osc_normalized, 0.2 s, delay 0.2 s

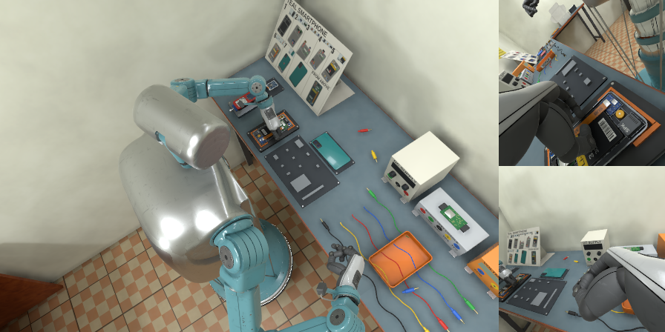R 268 -325 226, 0 82 -57, 100 0 0, 0, tips 25 47 83, 17 51 125, 6 44 80. L 394 216 13, 0 -4 -100, 7 100 -4, 6, tips 18 -32 106, 18 -62 108, 7 -44 74. Base. Camera 98 -472 1224, 10 46 -88, 84 -52 -17

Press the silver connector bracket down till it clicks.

[0.000, 0.000, 0.000, 0.000, 0.000, 0.000, 1.00, 0.000, 0.000, 0.000, 0.000, 0.000, 0.000, 0.000, 0.000, 0.000, -0.001, 0.000, 0.040, 0.000, 0.000, 0.000, 0.91, -0.001, -0.014, -0.002, 0.000, 0.019, 0.000, 0.000, 0.000, 0.000, 0.000, 0.000, 0.000]
